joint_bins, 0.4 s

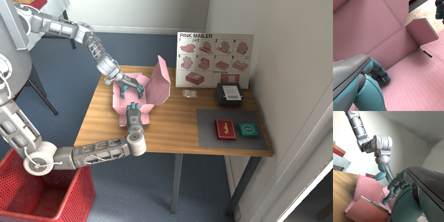R joints 15 23 -6 81 105 -86 -83, 501 -160 50, 3 71 -71, 5 70 71, 82, tips 15 -1 125, 21 95 125, 4 96 125, -12 96 121. L joints 56 29 -81 105 24 -78 74, 518 24 16, 1 0 -100, -100 7 -1, 70, tips 11 -2 124, 21 -88 125, 4 -87 125, -12 -89 122. Torso joints 296. Base. Camera 489 -960 861, 16 70 -70, 98 -20 2

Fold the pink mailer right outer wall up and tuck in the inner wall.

129 120 134 135 140 128 136 220 128 128 128 128 128 128 128 128 128 128 128 128 128 128 128 128 128 128 128 177 128 128 128 128 128 128 128 128 128 128 128 128 128 128 128 128
